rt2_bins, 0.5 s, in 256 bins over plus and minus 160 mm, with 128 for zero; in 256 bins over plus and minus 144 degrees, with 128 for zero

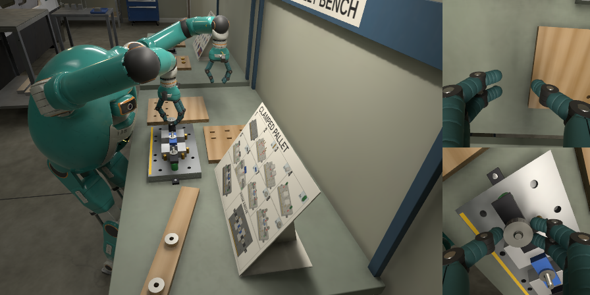R 303 71 92, 0 1 -100, 100 -1 0, 33, tips 0 -25 145, 12 26 146, -12 25 147. L 418 345 176, -1 0 -100, -90 -44 1, 36, tips 0 28 146, 12 -26 146, -12 -26 147. Base. Camera 769 -869 663, -21 80 -56, 96 28 3

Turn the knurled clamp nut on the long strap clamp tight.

0 129 126 128 128 128 180 179 128 127 128 128 128 128 128 129 128 128 128 128 128 128 128 181 128 128 128 128 128 128 128 128 128 128 128 128
